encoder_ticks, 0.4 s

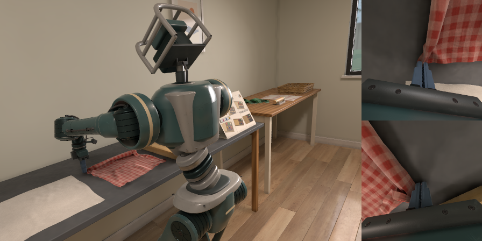R joints 79 13 -95 47 -92 77 -36, 601 -129 819, 0 0 -100, 94 -33 0, 2. L joints 83 19 -106 50 -83 72 113, 602 184 819, 0 0 -100, -99 13 0, 2. Torso joints 383. Base. Camera -569 630 1336, 68 -69 -25, -73 -68 -8
2945,2194,962,2579,997,2924,1640,2,2995,2270,846,2621,1102,2869,3333,2,383,0,0,2048

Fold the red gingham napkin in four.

2949,2206,963,2601,994,2920,1687,5,2998,2272,846,2627,1101,2871,3337,0,383,0,0,2048
